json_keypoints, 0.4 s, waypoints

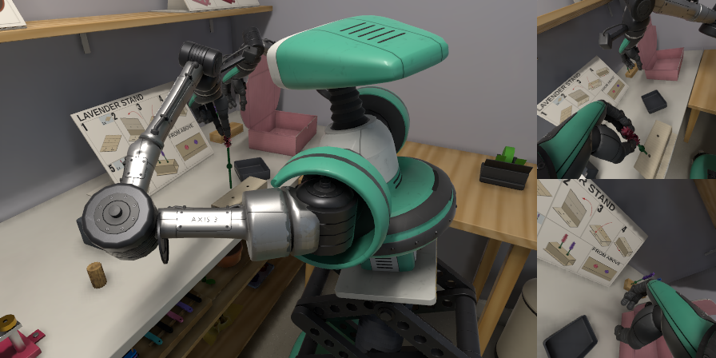R 513 -283 231, -7 -12 -99, 93 -37 -2, 35, tips 15 21 124, 24 72 125, 6 72 125, -10 40 66, -21 39 59. L 406 -22 256, -18 -18 -97, -73 69 1, 8, tips 15 -33 124, 24 -57 125, 6 -55 125, -10 -42 60, -22 -40 55. Base. Camera -8 655 556, 36 -80 -49, -92 -40 -2
{"right": {"points": [521.9, -267.8, 350.1, 487.7, -272.4, 231.9, 539.0, -293.1, 230.8], "thumb": [14.9, 21.4, 124.2], "index": [23.7, 71.7, 125.2], "middle": [6.4, 71.6, 125.2], "ring": [-9.8, 40.0, 66.4], "little": [-20.9, 39.1, 59.4]}, "left": {"points": [427.1, -0.8, 372.5, 395.7, -12.1, 256.4, 416.2, -31.5, 256.2], "thumb": [15.4, -33.1, 124.3], "index": [24.0, -57.4, 125.5], "middle": [6.2, -55.1, 125.4], "ring": [-9.6, -41.7, 60.0], "little": [-21.6, -40.2, 54.9]}, "base": [0.0, 0.0, 0.000]}

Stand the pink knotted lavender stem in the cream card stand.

{"right": {"points": [521.3, -267.9, 350.2, 487.5, -272.5, 231.8, 539.2, -292.7, 230.9], "thumb": [15.2, 21.7, 124.1], "index": [23.9, 72.4, 125.4], "middle": [6.3, 72.1, 125.3], "ring": [-9.9, 40.1, 66.0], "little": [-20.6, 39.1, 59.4]}, "left": {"points": [420.8, -0.5, 362.1, 392.0, -14.8, 246.1, 406.6, -28.4, 245.8], "thumb": [16.1, -37.0, 123.1], "index": [23.1, -53.4, 124.3], "middle": [6.1, -54.3, 125.1], "ring": [-9.7, -41.0, 60.7], "little": [-21.4, -40.2, 54.9]}, "base": [0.2, 0.1, 0.000]}
